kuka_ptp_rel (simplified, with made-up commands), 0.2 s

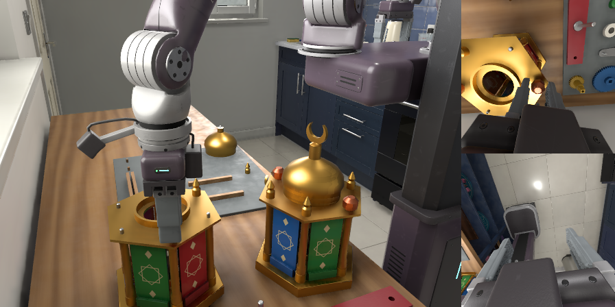R joints 13 2 20 125 0 34 -13, 329 -248 328, 0 0 -100, 0 -100 0, 94. L joints 119 46 28 68 1 39 133, -168 599 173, 1 -1 -100, -95 30 -1, 30. Torso joints 861. Base. Camera -602 691 464, 85 -36 -39, -39 -92 0

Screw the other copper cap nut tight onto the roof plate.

L: PTP_REL {A1 0.07, A2 0.64, A3 0.10, A4 -0.27, A5 0.19, A6 -0.44, A7 10.20}
